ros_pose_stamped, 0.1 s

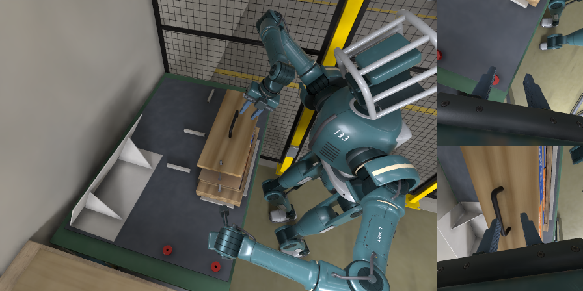R 369 -135 330, 37 -16 -91, -85 33 -40, 36. L 512 260 164, -7 -28 -96, -97 25 0, 50. Base. Camera 591 491 985, -11 -60 -79, -99 16 1
right_pose: {position: {x: 0.3685, y: -0.1354, z: 0.3296}, orientation: {x: -0.551, y: 0.808, z: -0.173, w: 0.113}}
right_gripper: {position: 0.0364}
left_pose: {position: {x: 0.5119, y: 0.2598, z: 0.1642}, orientation: {x: 0.607, y: -0.781, z: 0.088, w: 0.115}}
left_gripper: {position: 0.0498}
base: {forward: 0.0000, left: 0.0000, turn_left: 0.000}

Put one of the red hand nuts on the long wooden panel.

right_pose: {position: {x: 0.3686, y: -0.1355, z: 0.3295}, orientation: {x: -0.551, y: 0.808, z: -0.174, w: 0.112}}
left_pose: {position: {x: 0.5220, y: 0.2697, z: 0.1480}, orientation: {x: 0.664, y: -0.729, z: 0.113, w: 0.122}}
base: {forward: 0.0001, left: -0.0001, turn_left: 0.000}
